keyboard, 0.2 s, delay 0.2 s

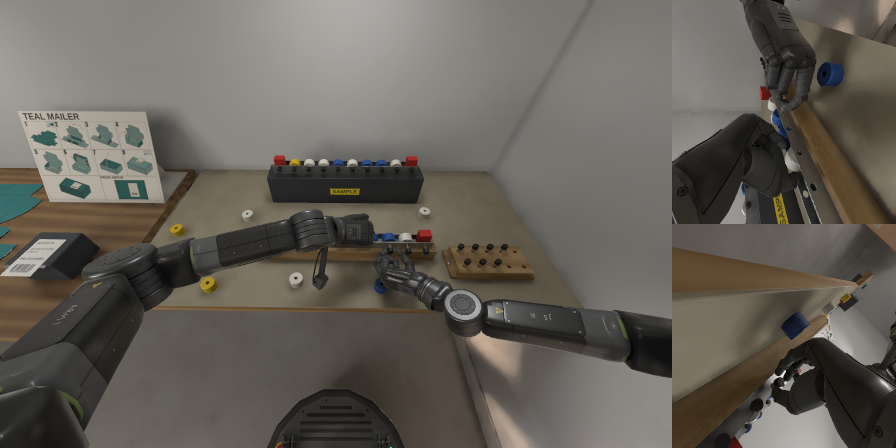R 148 521 373, -3 7 100, -91 40 -5, 16, tips 16 31 124, 24 62 126, 5 62 125, -10 43 56, -22 41 51. L 52 502 419, 0 75 66, -100 0 -1, 26, tips 15 -18 125, 15 -72 125, 7 -45 63, -10 -43 56, -22 -41 51. Base. Head 0 45. Camera 585, 0 73 68, 100 0 0

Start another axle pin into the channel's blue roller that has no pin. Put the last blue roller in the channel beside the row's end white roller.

R> d5 r2 s14 k2 e2 j2 z11 ring 0 1 2 little 0 1 2 L> d2 r3 s5 k5 q5 l5 z10 middle 1 1 3 little 1 1 3
